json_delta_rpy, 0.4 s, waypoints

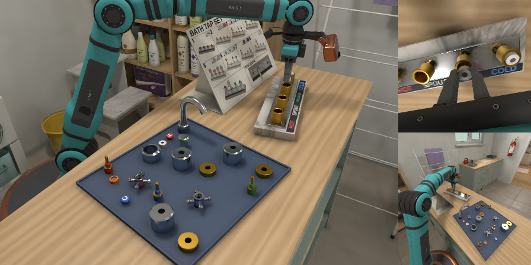R 842 36 104, 0 0 -100, 32 95 0, 22. Base. Camera 567 -1078 652, -2 82 -58, 100 2 -1

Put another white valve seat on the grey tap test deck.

{"arm": {"position": {"x": 0.0, "y": -2.0, "z": -8.0}, "rotation": {"roll": 0.2, "pitch": -0.2, "yaw": -0.6}, "grip": 0.00}, "base": {"forward": 0.5, "left": 0.1, "turn_left": 0.0}}
